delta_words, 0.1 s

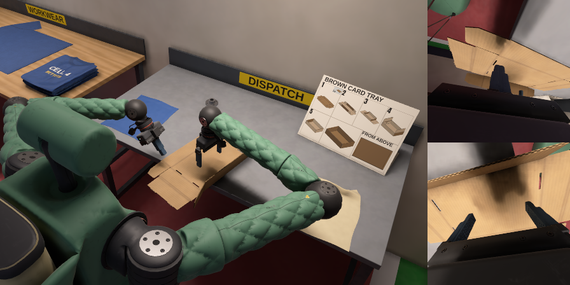R 0 985 1046, -1 100 1, -68 0 -73, 110. L -195 982 1067, 49 82 -29, 52 0 86, 0. Base. Camera 1054, 1 65 76, 100 -2 0

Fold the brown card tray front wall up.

R left 2 down 14 away 7 tipaway 0 L left 21 down 6 near 3 tipright 1 B500500500
